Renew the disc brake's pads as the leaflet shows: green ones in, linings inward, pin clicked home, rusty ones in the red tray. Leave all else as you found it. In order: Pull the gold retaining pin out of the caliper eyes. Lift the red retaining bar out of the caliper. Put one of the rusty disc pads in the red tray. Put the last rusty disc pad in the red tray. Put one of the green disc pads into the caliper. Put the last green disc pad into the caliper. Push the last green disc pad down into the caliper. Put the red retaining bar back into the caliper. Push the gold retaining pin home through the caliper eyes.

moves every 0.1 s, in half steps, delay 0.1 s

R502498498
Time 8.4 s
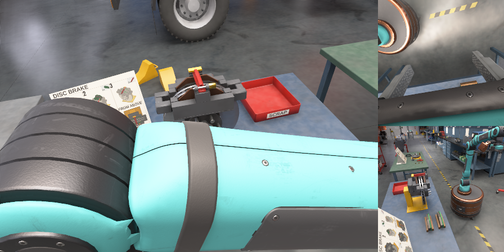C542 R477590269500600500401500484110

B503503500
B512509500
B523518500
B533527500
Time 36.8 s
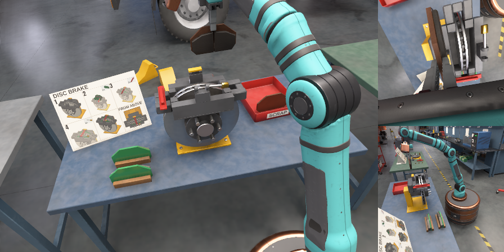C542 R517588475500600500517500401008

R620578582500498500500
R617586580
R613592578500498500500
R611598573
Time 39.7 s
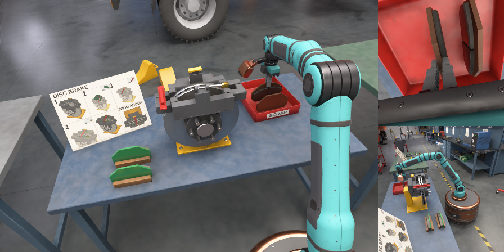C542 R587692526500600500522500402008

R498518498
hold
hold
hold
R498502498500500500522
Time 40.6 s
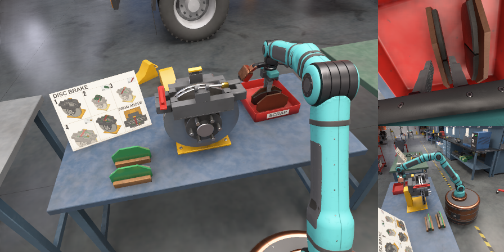C542 R587695525500600500522500402030

R493442493
R475400485
R452372473
R430356461
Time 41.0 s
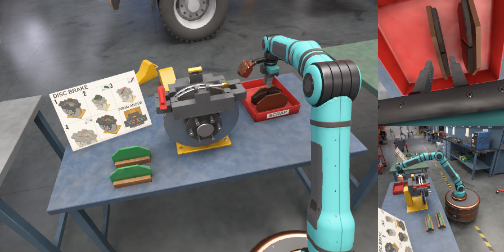C542 R584683524500600500522500402030

R412356453
R403360448500502500500
R395366443
R392368439
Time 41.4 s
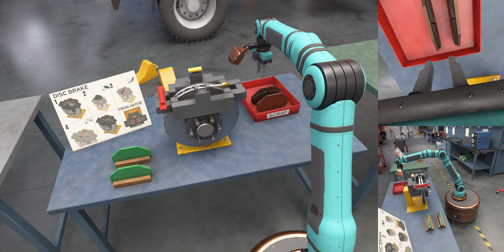C542 R567658515500600500521500402030

R388374437
R384378436
R380384434500502500500
R376388433
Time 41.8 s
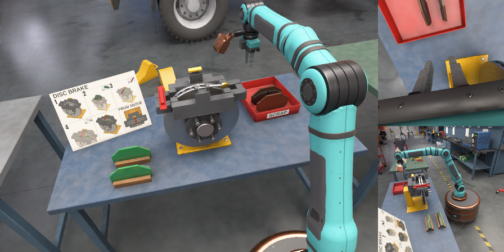C542 R551640506500600500521500402030

R374394429
R370400429
R367404426
R363412424
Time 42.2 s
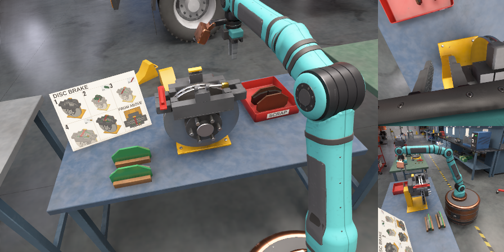C542 R530624494501600501520500402030

R361420424500502502500
R357430421
R355438419
R352452417
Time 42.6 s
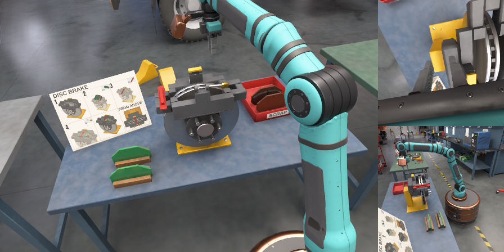C542 R507612482500600501519501402030

R350464417
R348480416498502500500
R346494416
R348514416
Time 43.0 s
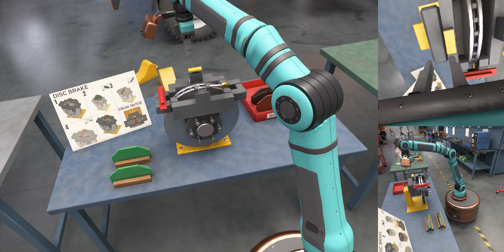C542 R482608468501600500518500402030

R350530417500502502500
R356550417
R359568422
R367586426
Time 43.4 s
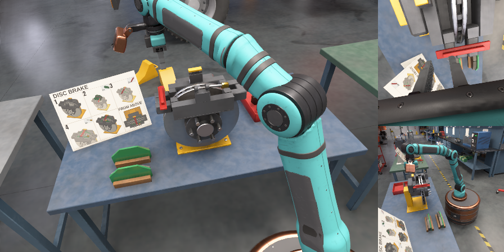C542 R457614455501600500517500402030

R374600431
R384614434
R392624439500502502500
R401634444
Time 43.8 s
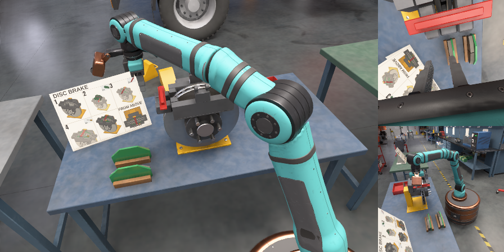C542 R437632444501600500517500401030

R408642451
R418650454
R424652456
R436644461
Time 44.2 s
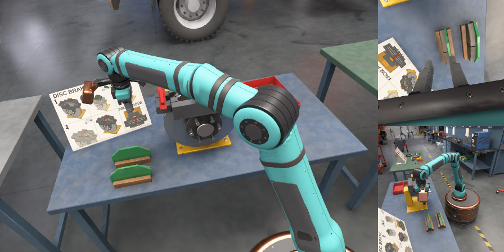C542 R421659435501600500517500401030

R449626469
R462598478
R474572483
R481554488
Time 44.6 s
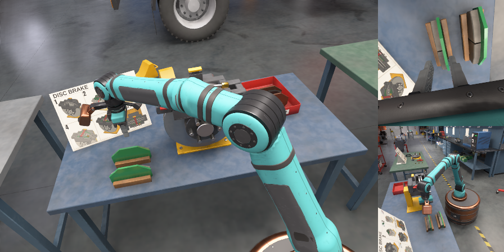C542 R415676432500600500517500401030

R485546488
R491534491
R495520493
hold
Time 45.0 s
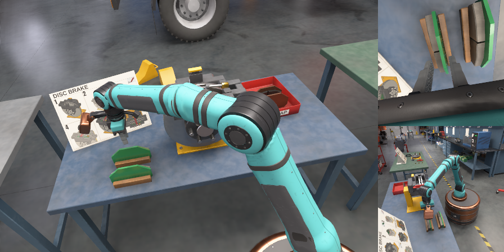C542 R413681431500600500517500401030

R500500498
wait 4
R504496498
hold
hold
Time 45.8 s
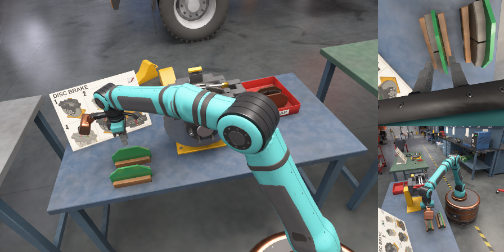C542 R413682431500600500517500401030

hold
hold
R502518498500502500500
R502540498
R502556498
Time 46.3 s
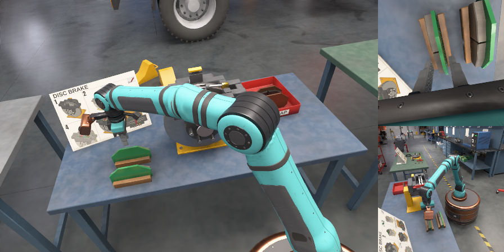C542 R413684431500600500516500401030

R502556498
R502550498
R502546498
R500530498
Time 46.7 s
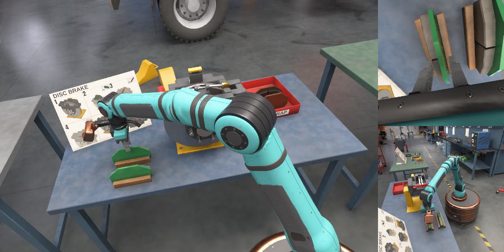C542 R413694430500600500516500401030

R500516498500500502470
R502502498
hold
R502496500500500500500
